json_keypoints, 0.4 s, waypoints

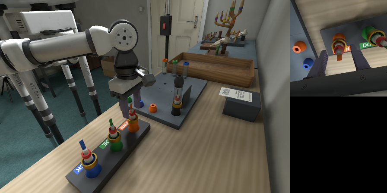R 699 -64 113, 0 0 -100, 3 -100 0, 50. Camera 947 -325 387, -50 68 -54, 82 57 -4
{"arm": {"points": [699.7, -64.1, 233.3, 698.2, -28.6, 113.4, 700.5, -98.8, 113.2]}}

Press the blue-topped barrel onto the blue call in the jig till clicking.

{"arm": {"points": [699.2, -19.5, 310.7, 698.5, 13.2, 190.9, 699.4, -51.0, 190.6]}}
